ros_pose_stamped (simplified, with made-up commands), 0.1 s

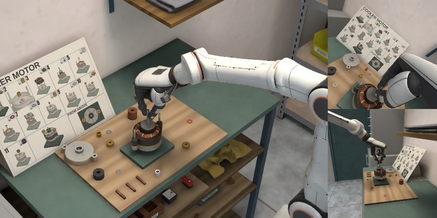R 643 -12 185, 9 0 -100, 100 0 9, 0, tips 22 53 176, 24 76 178, 9 64 89, -14 61 80, -31 60 72. Camera -165 944 1325, 46 -59 -67, -78 -63 2
pose: {position: {x: 0.6432, y: -0.0125, z: 0.1846}, orientation: {x: 0.706, y: 0.707, z: 0.032, w: 0.035}}
gripper: {position: 0.0000}
thumb: {thumb_x: 0.0221, thumb_y: 0.0529, thumb_z: 0.1762}
index: {index_x: 0.0241, index_y: 0.0761, index_z: 0.1777}
middle: {middle_x: 0.0093, middle_y: 0.0638, middle_z: 0.0888}
ring: {ring_x: -0.0143, ring_y: 0.0609, ring_z: 0.0797}
little: {little_x: -0.0313, little_y: 0.0599, little_z: 0.0720}

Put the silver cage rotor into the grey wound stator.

pose: {position: {x: 0.6442, y: -0.0121, z: 0.1847}, orientation: {x: 0.706, y: 0.707, z: 0.032, w: 0.035}}
gripper: {position: 0.0001}
thumb: {thumb_x: 0.0253, thumb_y: 0.0740, thumb_z: 0.1690}
index: {index_x: 0.0272, index_y: 0.0553, index_z: 0.1689}
middle: {middle_x: 0.0092, middle_y: 0.0638, middle_z: 0.0886}
ring: {ring_x: -0.0148, ring_y: 0.0605, ring_z: 0.0791}
little: {little_x: -0.0307, little_y: 0.0599, little_z: 0.0721}
